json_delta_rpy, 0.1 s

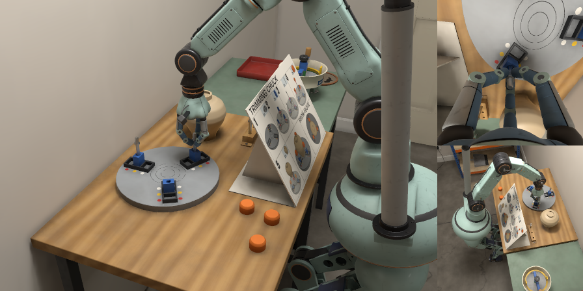R 443 46 97, 0 0 -100, 91 -41 0, 5, tips 0 -11 146, 9 5 145, -9 5 145. Base. Camera -48 1036 766, 33 -78 -53, -92 -39 0

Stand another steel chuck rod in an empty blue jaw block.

{"arm": {"grip": 0.00}}
